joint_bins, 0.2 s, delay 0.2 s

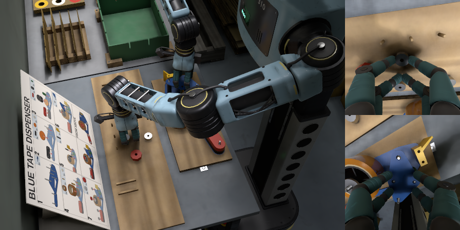R joints 84 45 -123 136 -122 69 35, 265 -134 86, 1 0 -100, -44 -90 0, 36, tips 19 -25 131, 19 27 131, -19 27 131, -19 -26 131. L joints 72 3 -106 58 -93 69 -39, 477 2 27, -9 1 -100, -12 -99 0, 19, tips 19 16 131, 19 -19 131, -19 -7 128, -19 5 128. Torso joints 830. Base. Camera 525 728 1063, -15 -59 -79, -97 26 -1

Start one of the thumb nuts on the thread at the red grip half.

130 129 129 129 130 129 127 48 128 128 128 128 128 128 128 128 128 128 128 128 128 128 128 128 128 128 128 11 128 128 128 128 128 128 128 128 128 128 128 128 128 128 128 128
